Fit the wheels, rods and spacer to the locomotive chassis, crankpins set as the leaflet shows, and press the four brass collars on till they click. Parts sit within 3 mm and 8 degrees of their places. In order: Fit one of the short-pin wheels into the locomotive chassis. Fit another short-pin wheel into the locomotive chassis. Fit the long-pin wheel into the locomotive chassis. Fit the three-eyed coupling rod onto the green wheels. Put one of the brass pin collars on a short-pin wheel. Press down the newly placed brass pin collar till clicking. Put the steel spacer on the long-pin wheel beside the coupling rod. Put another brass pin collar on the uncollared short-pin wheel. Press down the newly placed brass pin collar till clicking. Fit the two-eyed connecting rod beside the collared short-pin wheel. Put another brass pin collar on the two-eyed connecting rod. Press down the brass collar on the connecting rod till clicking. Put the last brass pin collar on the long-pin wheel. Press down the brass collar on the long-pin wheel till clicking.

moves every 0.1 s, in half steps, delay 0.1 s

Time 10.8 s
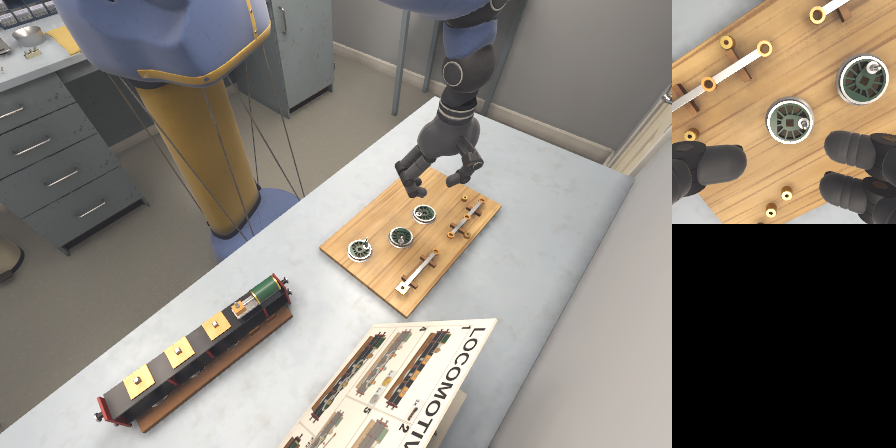C553 R548634375500600500402500479049t500464660i515535661m485535661e456499340

Re512486497
Re512486497
Re512486497
R500496502e512486499
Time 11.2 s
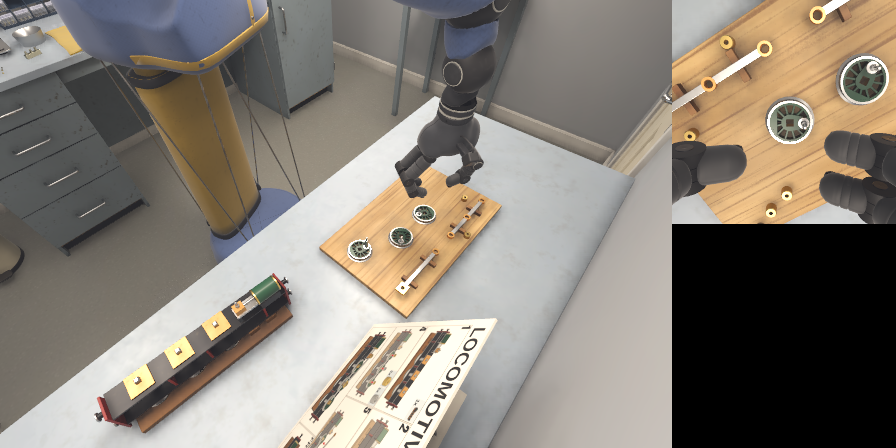C553 R548634375500600500402500479049t500464660i515535661m485535661e459494339

Re512488499
Re512488499
Re512488499
Re512488499
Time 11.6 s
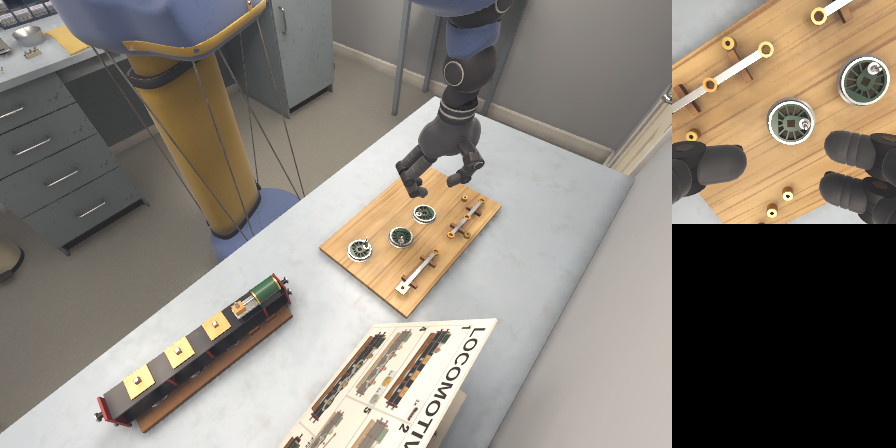C553 R549634375500600501402500479049t500464660i515535661m485535661e461490339

Re512488499
Re510488500
Re508492500
Re506494500
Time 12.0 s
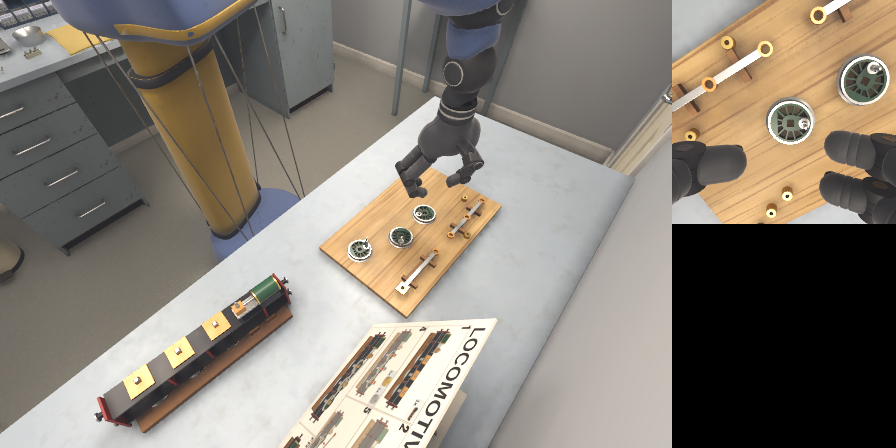C553 R548634375500600501402500479049t500464660i515535661m485535661e464487340

R498496502e506496500
Re506494502
Re506496502
hold
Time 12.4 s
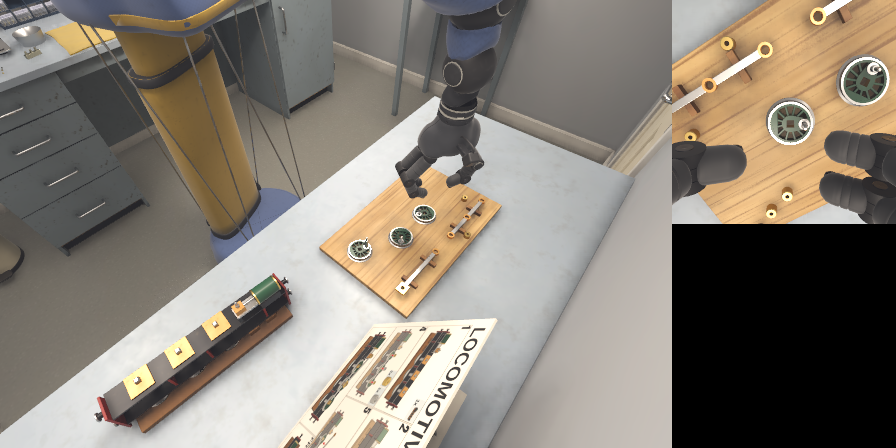C553 R548634375500600501402500479049t500464660i515535661m485535661e465484340

Re504500500
R498496502
hold
hold
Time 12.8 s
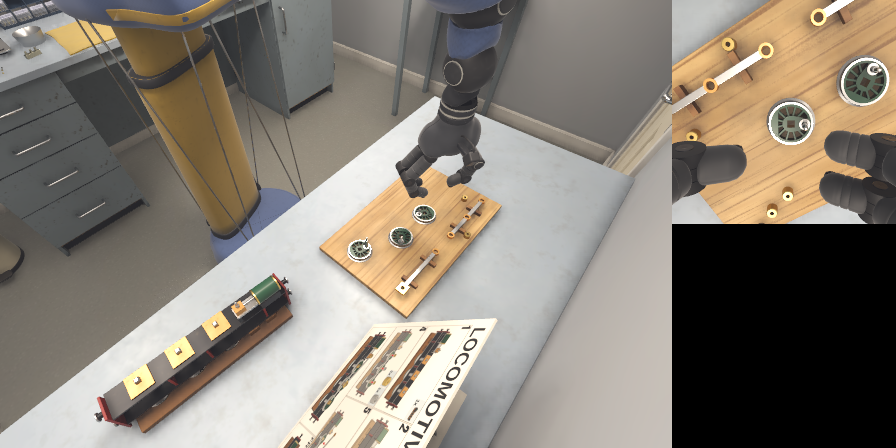C553 R549634375500600501402500479049t500464660i515535661m485535661e465483340

hold
hold
R496514504498502500500e500534494
R494534504e495560488
R494552502e491582484
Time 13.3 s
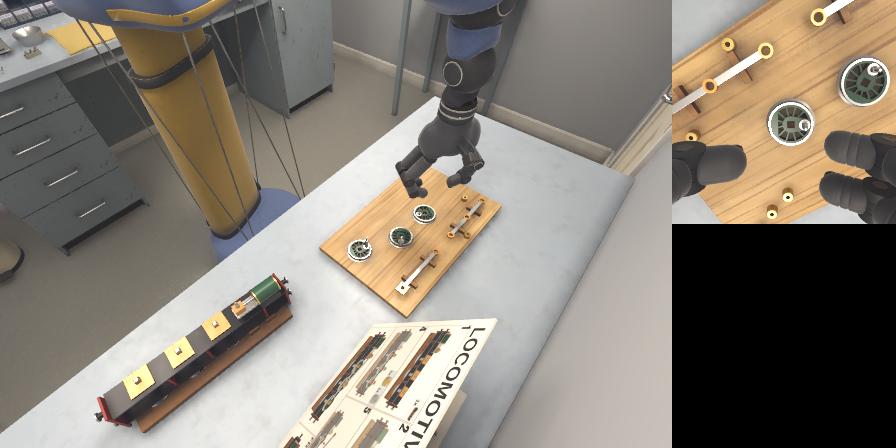C553 R548635375500600500402500479049t500464660i515535661m485535661e465486339

R496556500498502498500e493574488
R494558502
R494552504
R496544504
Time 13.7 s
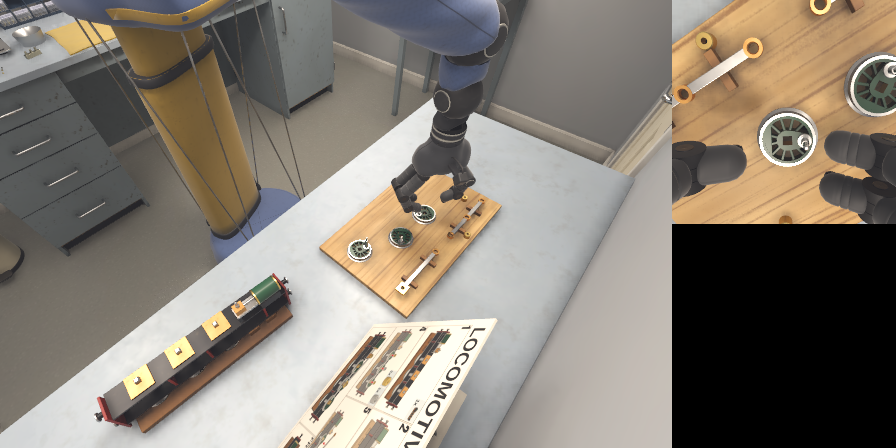C553 R547647375500600499402500480049t500464660i515535661m485535661e465499338

R498536504
R498526502
R498516502
R498506502
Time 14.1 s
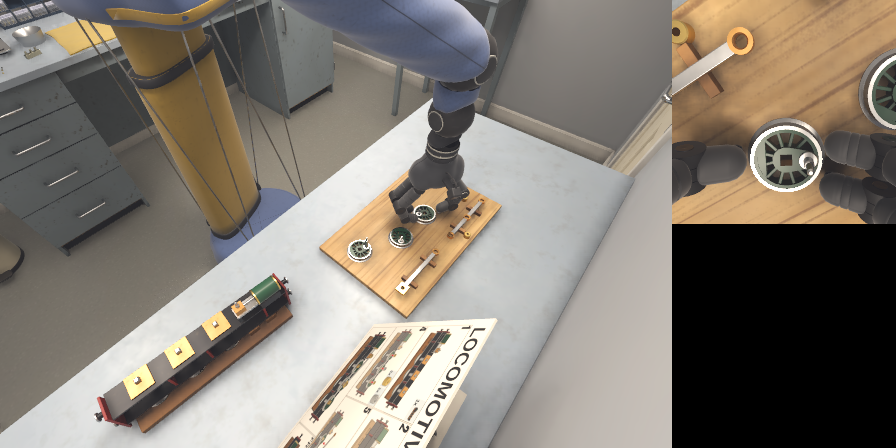C553 R547656375500600499402500480049t500464660i515535661m485535661e466505339

hold
Rt500503499i500495500m500495500
Rt500504499
Rt500499500i500495500m500495500
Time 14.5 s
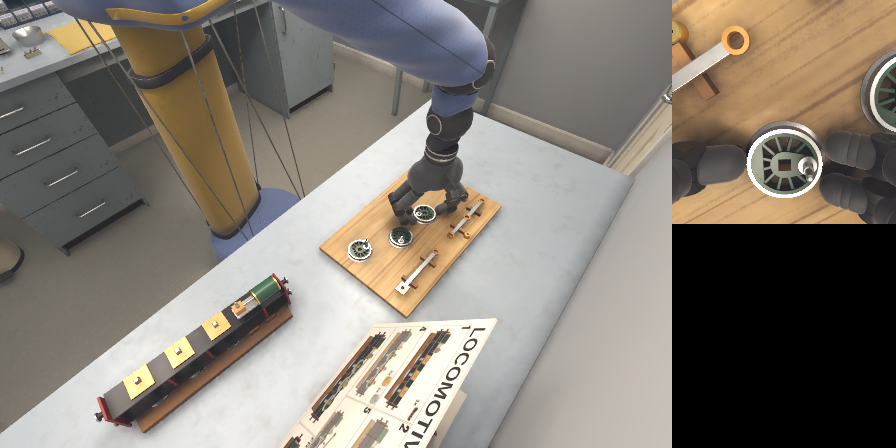C553 R547657375500600499402500480047t500465659i515534660m485535660e466506339

Ri500495500m500501500
Rt500506498i500498499m500498499
Rt500515495i500493497m500492497
Rt500521492i500488495m500486495
Rt500522490i500484493m500484494
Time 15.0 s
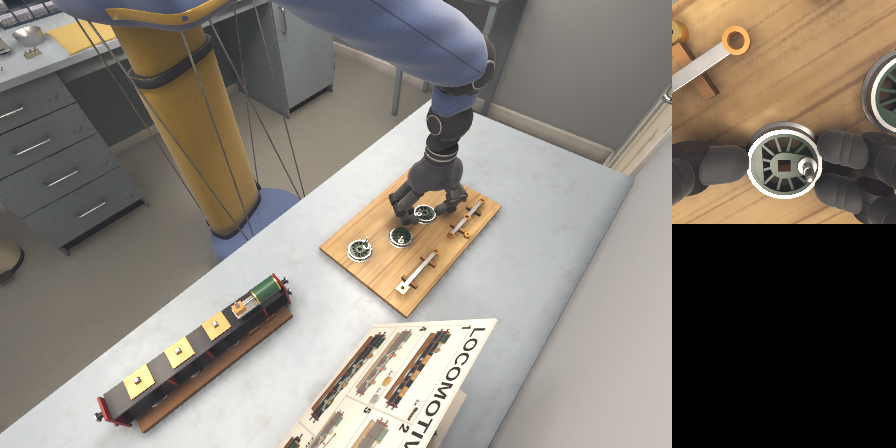C553 R547657375500600499402500480042t500467659i515531660m485532660e466506339

hold
R498492502
R498484502
R498478504
R498474504
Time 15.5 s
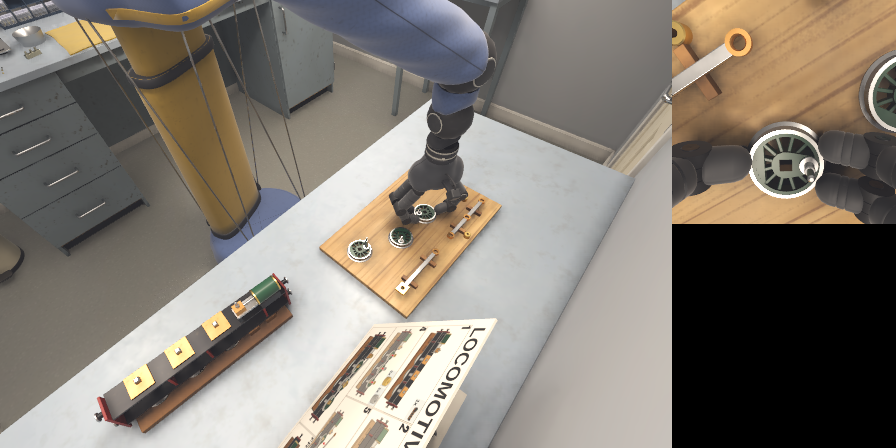C553 R547655375500600499402500480042t500467659i515531660m485532660e466505338

R498472504
R500474502
R500484502
hold
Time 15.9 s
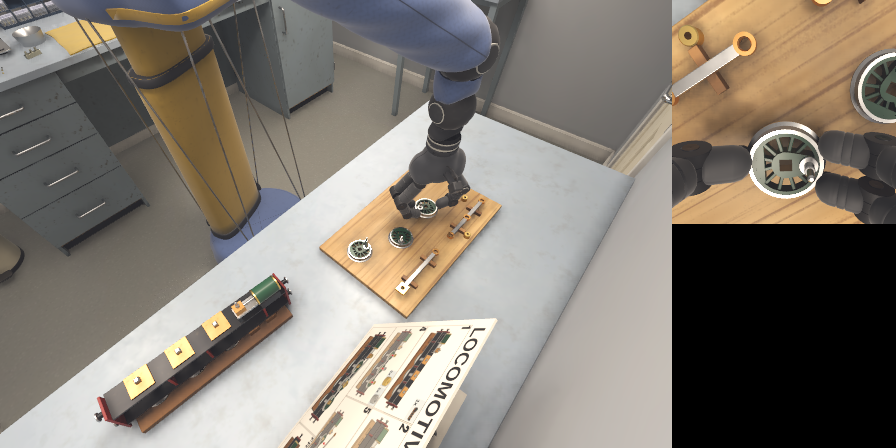C553 R547651375501600499402500480042t500467659i515531660m485532660e465502338

hold
R494478500
R490458496
R481442489500502500500
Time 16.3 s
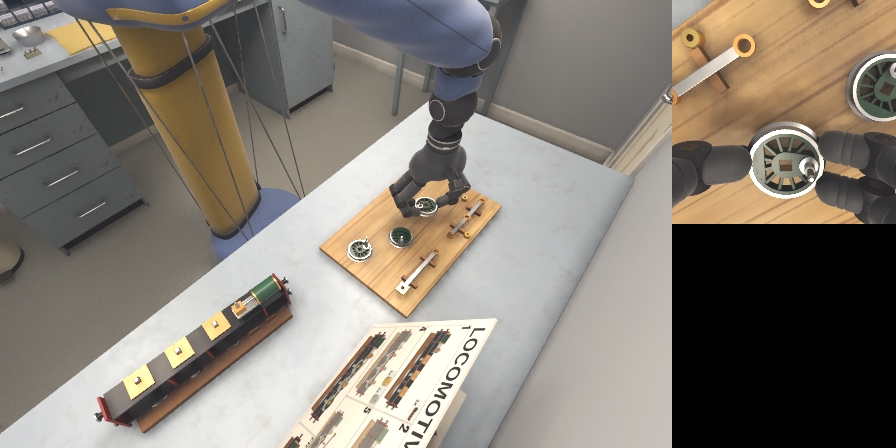C553 R547648375500600499402500480042t500468659i515531660m485532660e464502337

R469436477e461462478
R452436462500508500500e442460469
R438442449502512502500
R427456437502516502500
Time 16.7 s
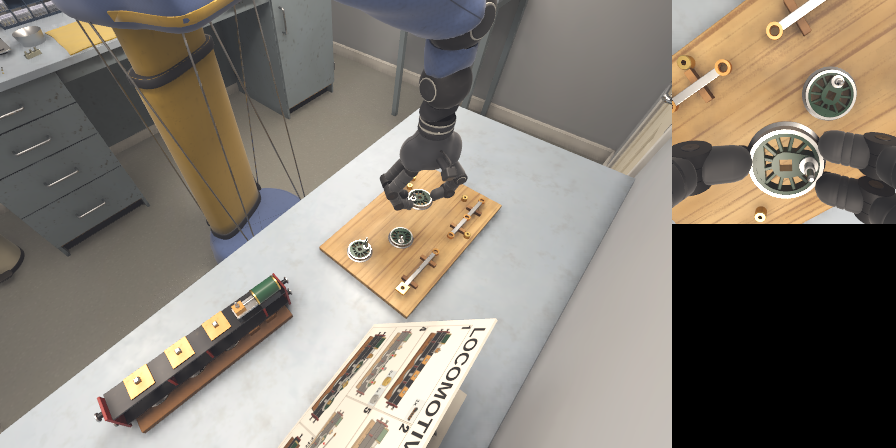C553 R539636368501600499401501485042t500468659i515531660m485532660e454493332

R421472430500520502500
R419482428500522500500
R419486428500522500500e408502466
R419488428500524502500e400516467
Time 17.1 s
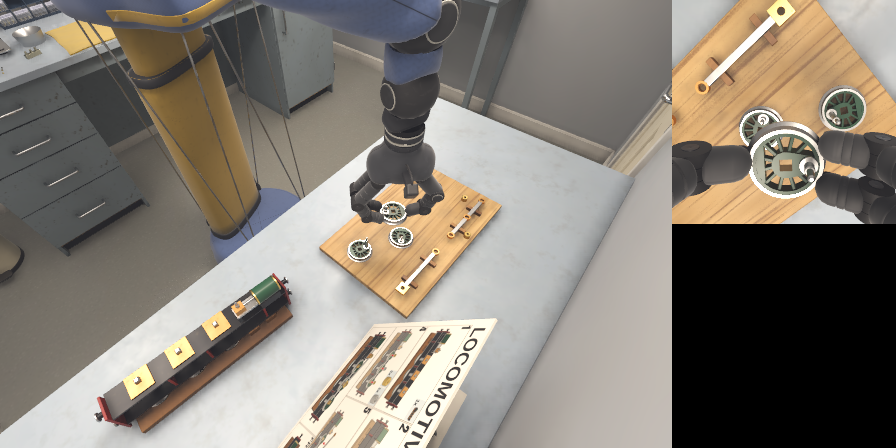C553 R522630353501600500400501499042t500468659i515531660m485532660e434491323

R419486428500526502500e394530469
R417488428500528500500e395526475
R417488428500528500500e399512481
R417488430498528502500e409508486
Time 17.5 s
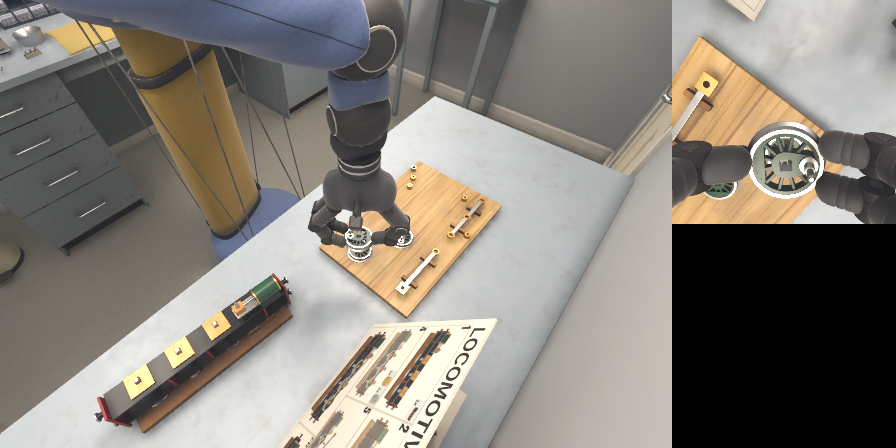C553 R505628337501600500402501519042t500468659i515531660m485532660e410494316

R415488432498528502500e409510490
R413488434500530500500e400510493
R409488438500530500500
R407486440498530500500
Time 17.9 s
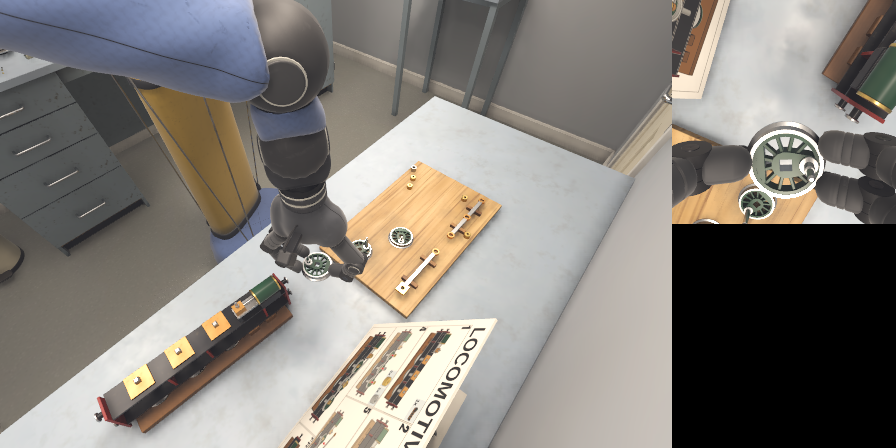C553 R486626321501600500408501540042t500468659i515531660m485532660e388496314

R405488444498530500500
R405488446500528500500
R404488450500526502500
R404488450500526502500
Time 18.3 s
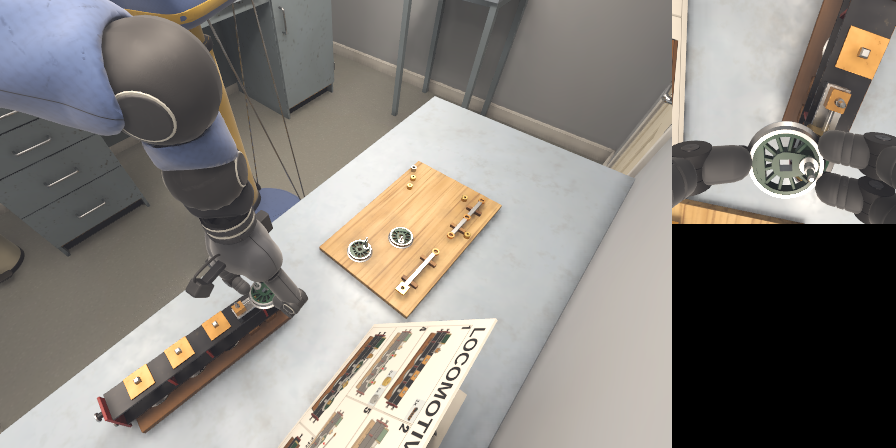C553 R466624309502600499419502558042t500468659i515531660m485532660e366500315

R402488451498526500500
R402486451498524500500
R400488453500522502500
R402490451500522502500e421526530
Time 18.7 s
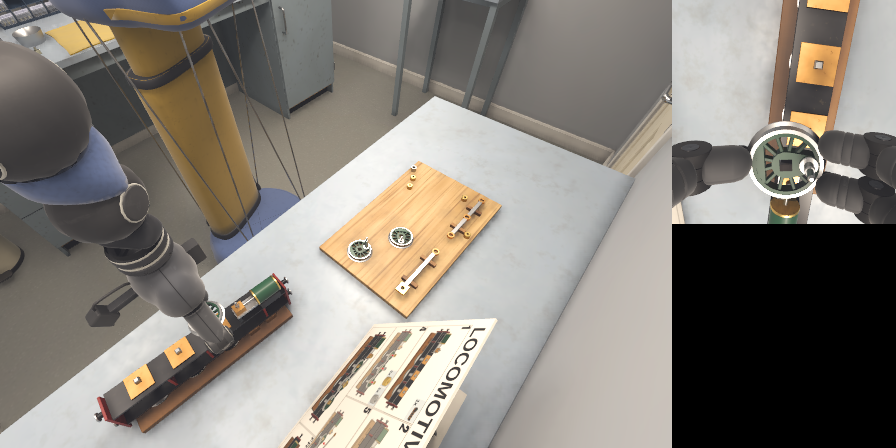C553 R445622298501600499431502572042t500468659i515531660m485532660e345504320

R404496450500520500500e427532531
R410508454498516500500
R420520460498512502500
R436534469498508502500
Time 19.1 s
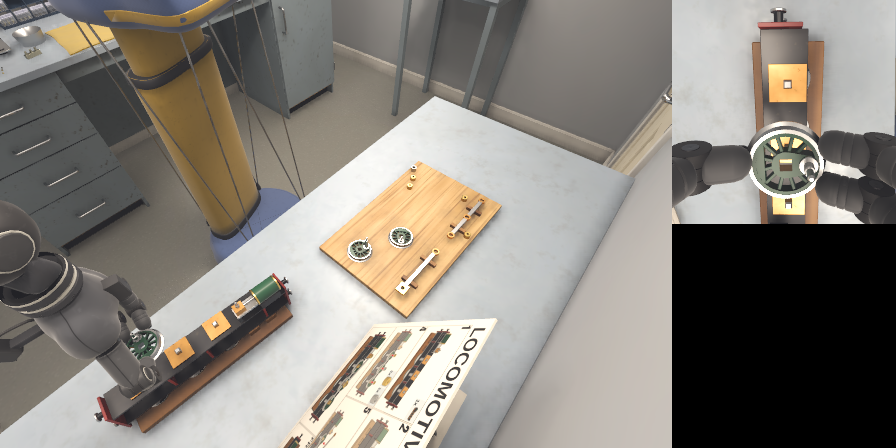C553 R425623287501600499441502581042t500468659i515531660m485532660e328510327

R459540478
R475538487
R488528495
R494512500
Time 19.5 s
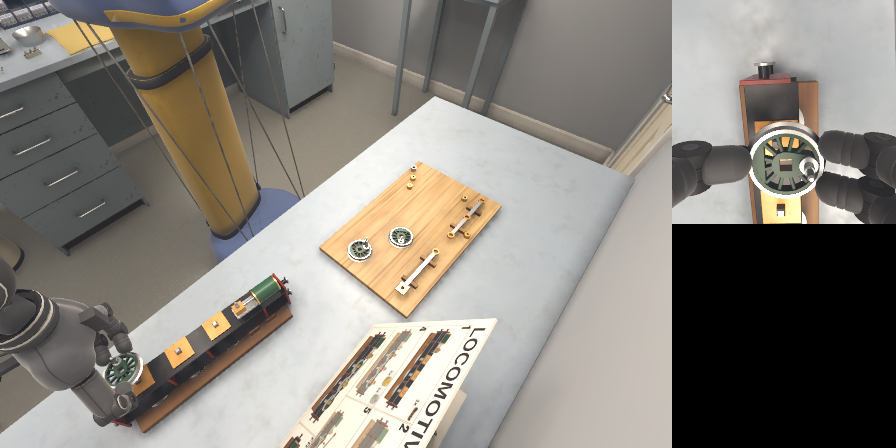C553 R417632282501600499443502582042t500468659i515531660m485532660e324511329

hold
hold
hold
R500496502
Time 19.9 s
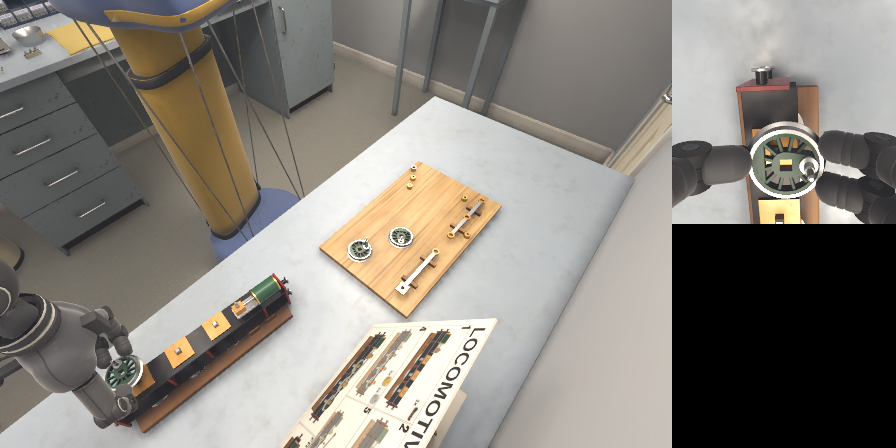C553 R417633282501600498443502582042t500468659i515531660m485532660e323511329

hold
hold
R502496504
hold
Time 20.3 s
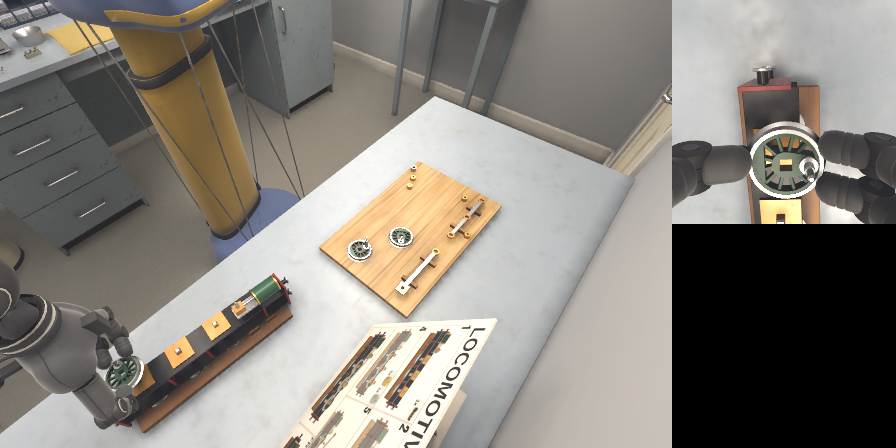C553 R417634282501600498443502582042t500468659i515531660m485532660e324511329

hold
hold
R504502500502498500500
R510506496502494502500
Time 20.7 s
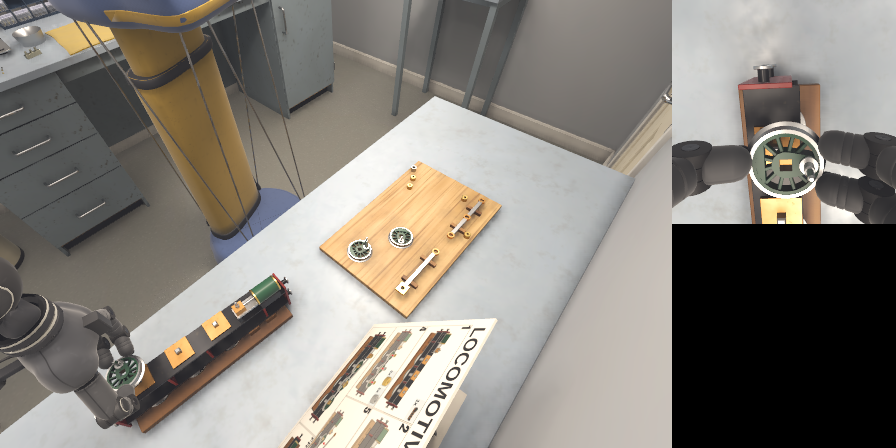C553 R417634282501600498443502582042t500468659i515531660m485532660e324511328

R510508498
R502510502
R498508504
R498504502
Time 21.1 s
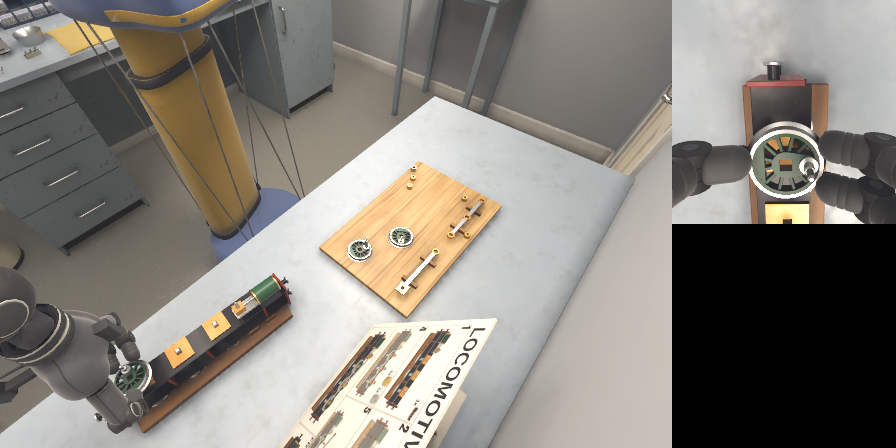C553 R419637281499600499441500581042t500468659i515531660m485532660e328510326

R498502502
R500504504
R500504504
R500504502
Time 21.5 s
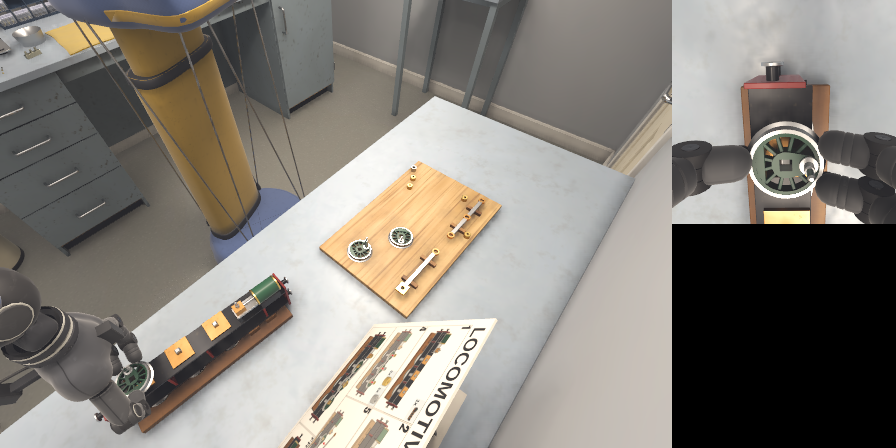C553 R419638281500600499441501581042t500468659i515531660m485532660e328510326

R498504502
R498508502
hold
hold
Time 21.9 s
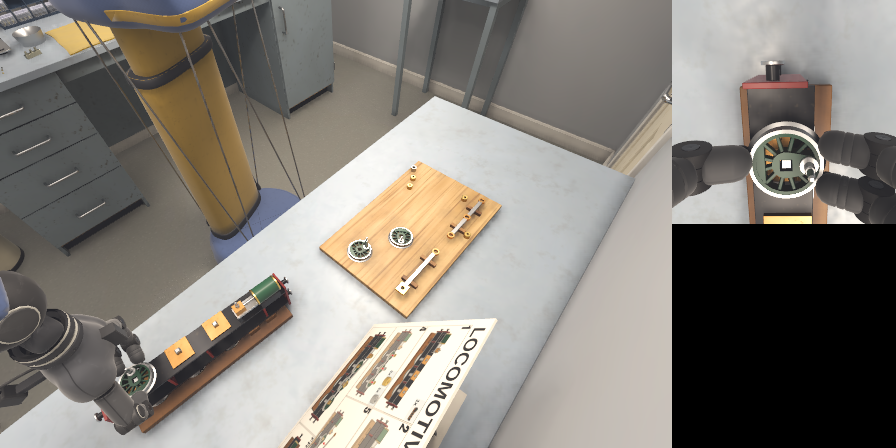C553 R419640281500600499441500581042t500468659i515531660m485532660e329510326

hold
Rt500511495i500491497m500491497
Rt500499500i500499500m500499500
Rt500498500i500501500m500501500
Rt500497500i500503500m500503501
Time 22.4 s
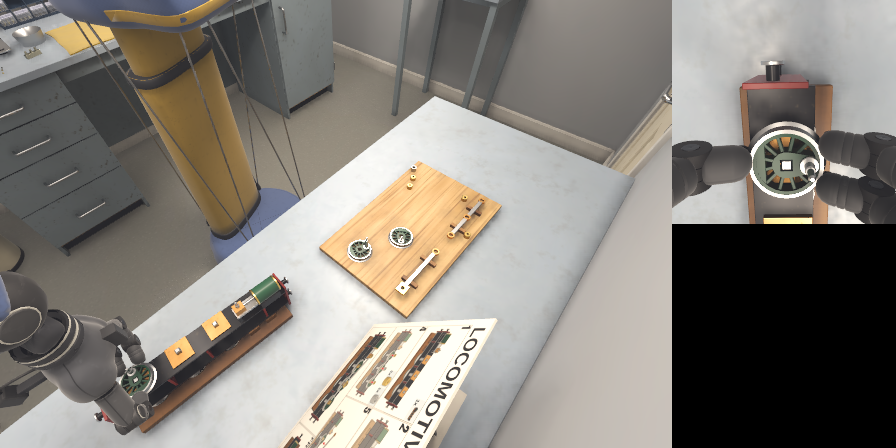C553 R419640281500600499441501581042t500468659i515531660m485533660e329510326

Rt500497500i500504501m500504503
R498498504
Rt500498501m500501501
R498496504t500499500m500499498
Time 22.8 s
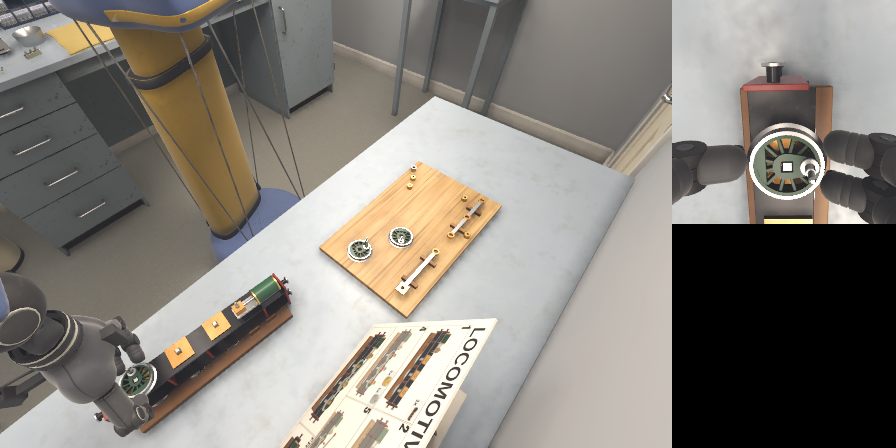C553 R419640281500600499441501581049t500464659i515535661m485537663e329510326

R498486504m500498498
R500468506498500498500
R504448510488500497500
R509434514476502495500
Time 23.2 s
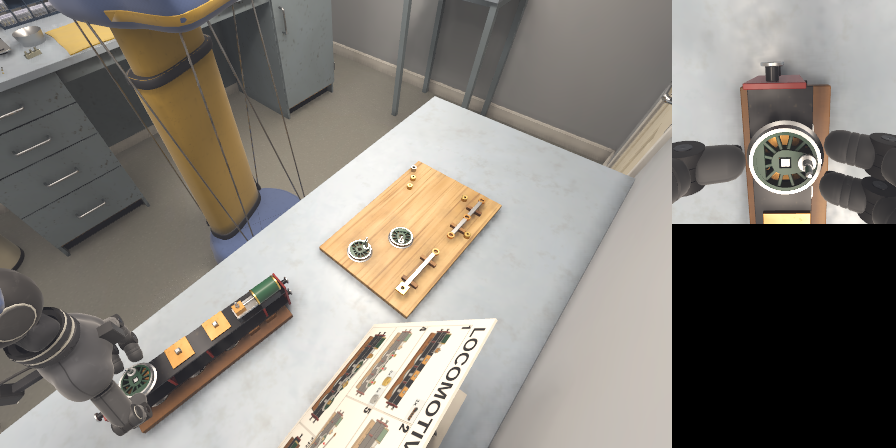C553 R419638281500600499441501581049t500463659i515535661m485535661e327510327

R517426519462504492500
R527426525447506488500i500500499
R542434532439508483500
R556448537437508477500e465512520
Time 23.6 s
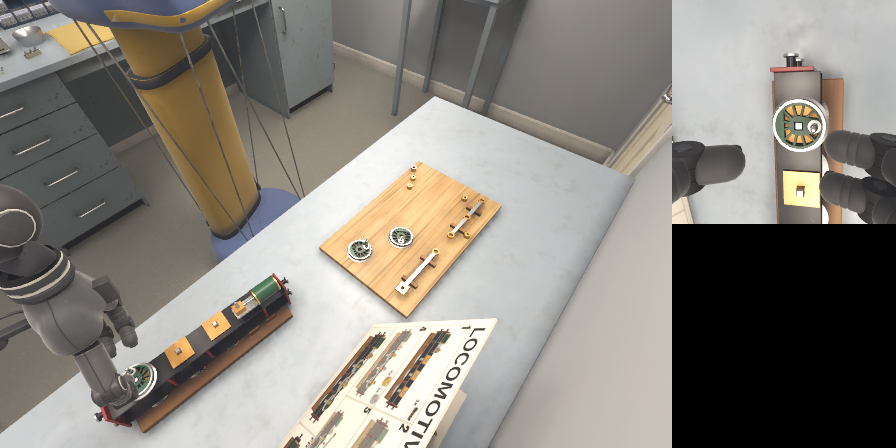C553 R423623284506596472444527578049t500463659i515535661m485535661e316512333

R558464537445506475500e481510515
R550482534459504478500e488512509
R541494528469502481500e490514506
R541496526473502481500
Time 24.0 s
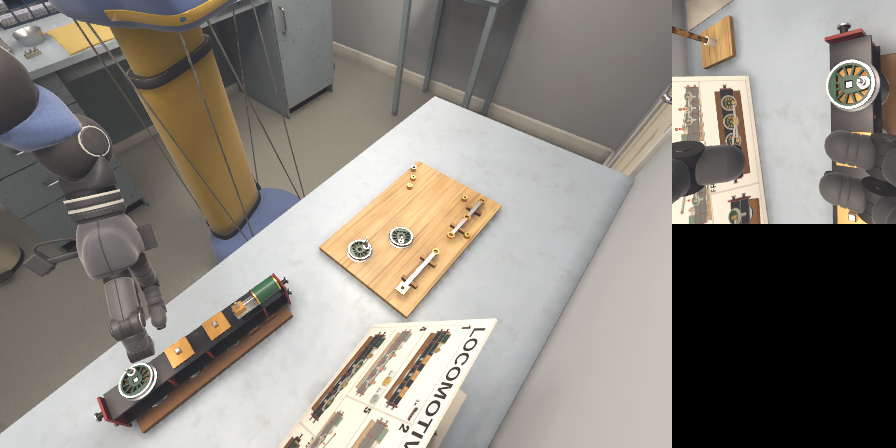C553 R434615290518576438454563563049t500463659i515535660m485535661e312514335

R552496532481502479500
R580498546503504478500
R607502557519504477500
R621504560521504475500
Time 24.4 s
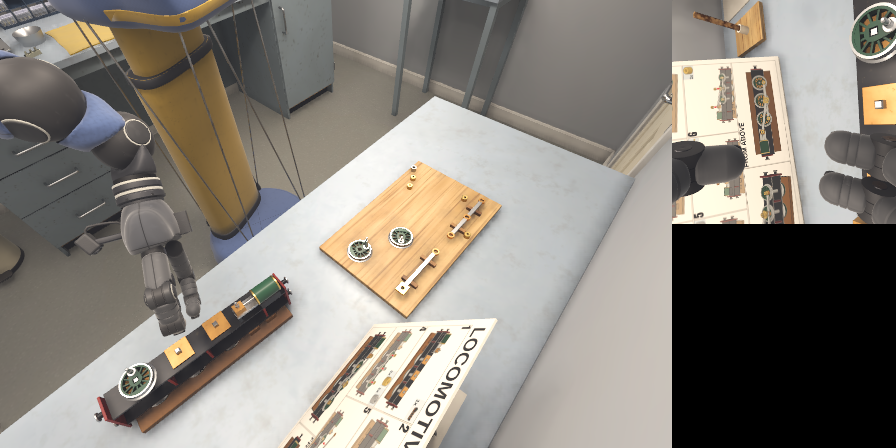C553 R447615296526566430466575557049t500463659i515535660m485535661e319513331

R619504562517506473500
R615502567515508471500
R605502569513506469500
R589502566507504470500e575490480
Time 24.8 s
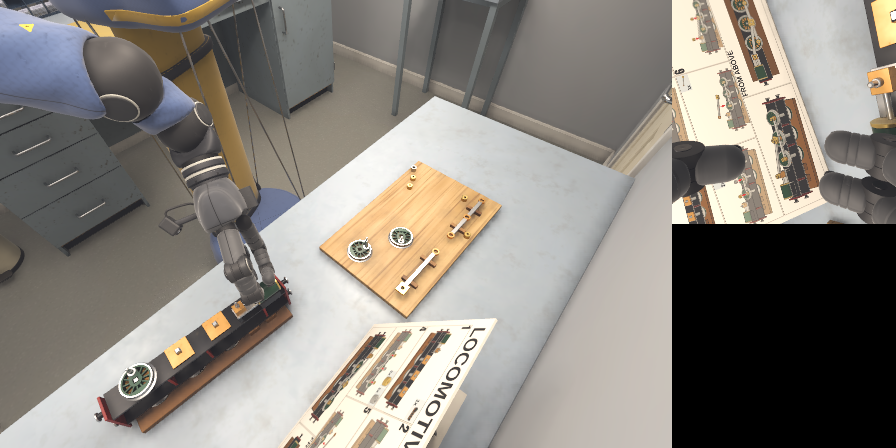C553 R472617309536568437484572568049t500463659i515535660m485535661e345507320

R577502562500504468500e563498487
R577500566504504468500e566500489
R584502578515502471500
R594502588521500475500
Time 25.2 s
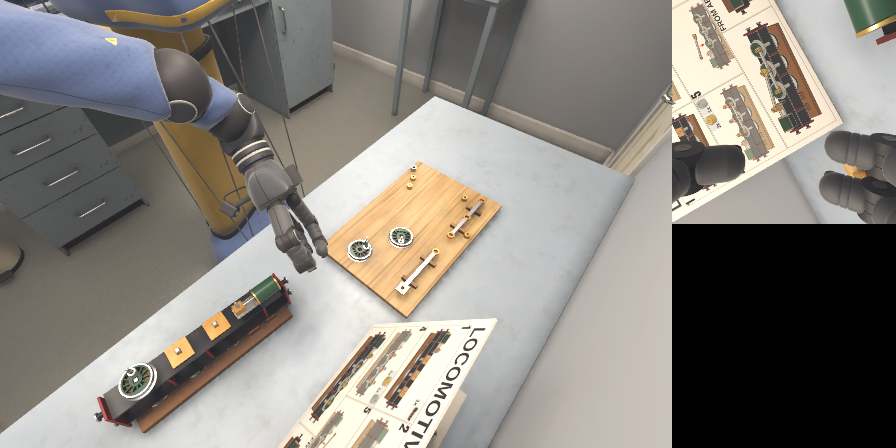C553 R491618322548561437503570571049t500463659i515535660m485535661e364505315

R596504592523500477500e600502491
R584502580525502485500
R557500555524502499500
R534498534522500509500
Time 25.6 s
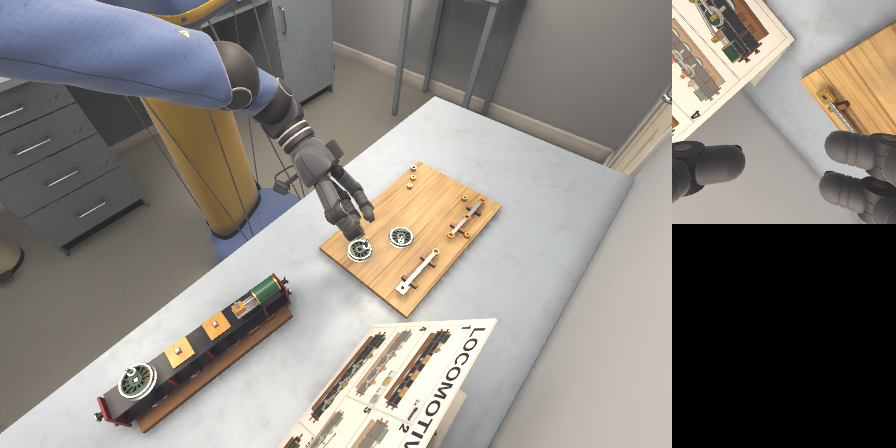C553 R510620340557562446515556581049t500463659i515535660m485535661e387505314

R527498529523500511500
R527500527523502513500
R536506532527502521500
R550518540538504532500
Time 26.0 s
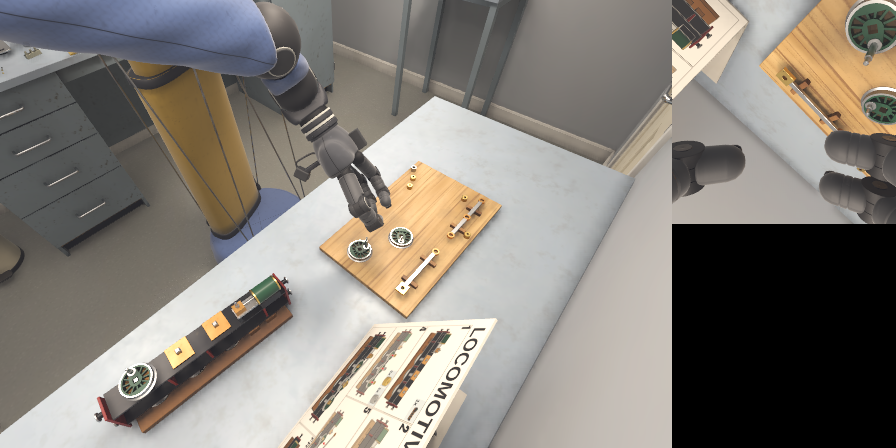C553 R517621347553573457512543589049t500463659i515535660m485535661e398503314

R556534543544506544500
R550550540545508552500
R539558530541506552500
R527562521534504544500
